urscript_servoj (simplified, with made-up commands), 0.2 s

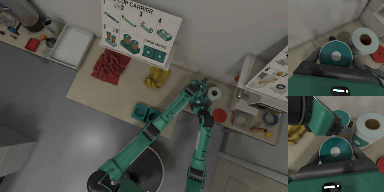R joints 48 -2 -28 70 25 -69 -5, 808 26 894, 57 41 -71, 58 -82 0, 95. L joints 61 -11 2 42 5 -64 -19, 912 67 895, 59 -27 -77, -42 -91 0, 95. Torso joints 607. Base. Camera 440 244 1973, 15 11 -98, 59 -80 0
right: servoj([0.8446, -0.0367, -0.4949, 1.2203, 0.4421, -1.2055, -0.0906])
right: rq_move(35)
left: servoj([1.0646, -0.1962, 0.0295, 0.7274, 0.0868, -1.1236, -0.3310])
left: rq_move(35)
set_torso([0.607])
set_base([0.000, 0.000, 0.0000])

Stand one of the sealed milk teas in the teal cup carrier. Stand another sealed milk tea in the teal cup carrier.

right: servoj([0.8422, -0.0355, -0.4936, 1.2232, 0.4428, -1.2022, -0.0913])
right: rq_move(39)
left: servoj([1.0640, -0.1962, 0.0277, 0.7285, 0.0849, -1.1216, -0.3314])
left: rq_move(39)
set_base([0.000, 0.000, -0.0002])
